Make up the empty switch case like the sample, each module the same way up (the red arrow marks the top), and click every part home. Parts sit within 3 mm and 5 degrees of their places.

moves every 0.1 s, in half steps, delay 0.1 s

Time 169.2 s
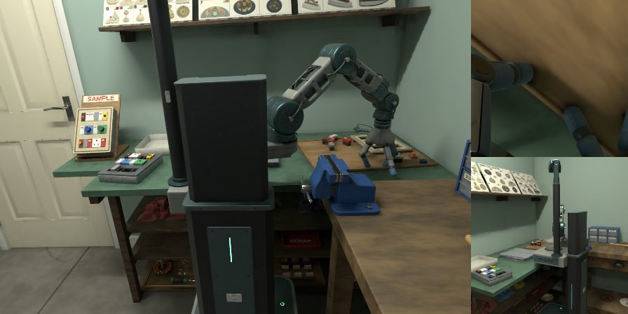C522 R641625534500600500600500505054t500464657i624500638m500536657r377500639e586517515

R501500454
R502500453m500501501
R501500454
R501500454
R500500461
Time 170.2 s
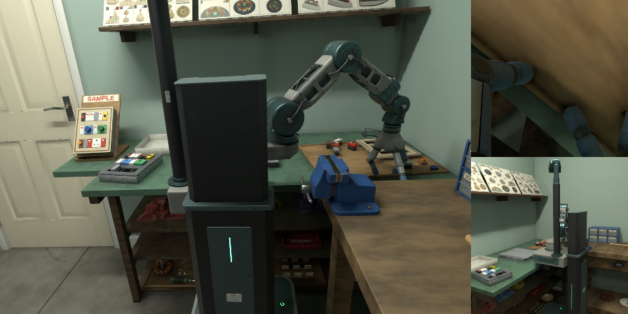C522 R642624518500600500600500505054t500463657i624500638m500537658r377500639e586515506

R499440502
R499466502m500499499e488488493
R502490501e497498494
hold
hold
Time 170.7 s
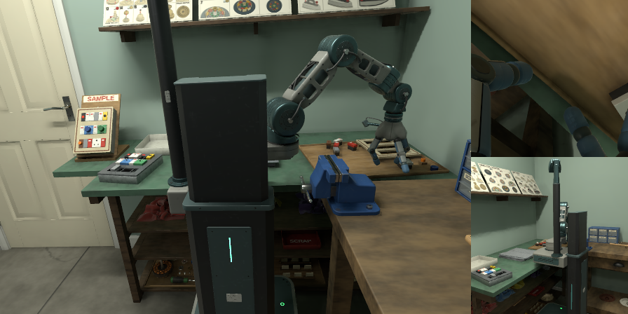C522 R642614518500600500600500504054t500463657i624500638m500536657r377500639e582511504

R486500513t500494500m500507500
R471500525t500482500m500518500
R449498544
R431498559
R418498573m500505500
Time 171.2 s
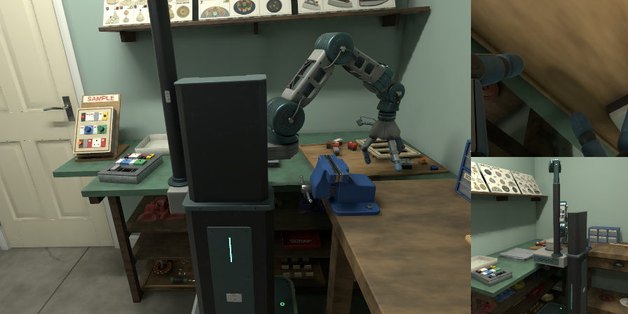C522 R633614525500600500600500504085t500447657i624500638m500551657r377500639e576506509

R411498577
R407498580500498500500
R408498578
R412500576
R418500573e461490531
